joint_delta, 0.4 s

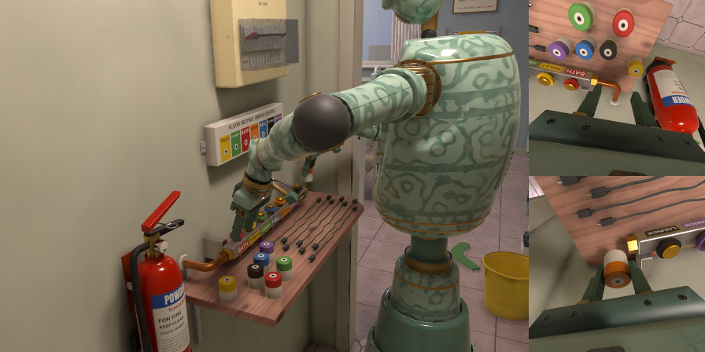R joints 26 37 -29 106 70 -110 67, 475 -274 118, 31 1 -95, -2 100 0, 41. L joints 95 81 -119 127 72 -65 75, 384 364 167, 36 -1 -93, 0 100 -1, 52. Torso joints 428. Base. Camera -127 1197 615, 45 -84 -31, -89 -46 -4

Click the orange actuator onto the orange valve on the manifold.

R602386413530574315663490 L500500500500500500499500 B500500500
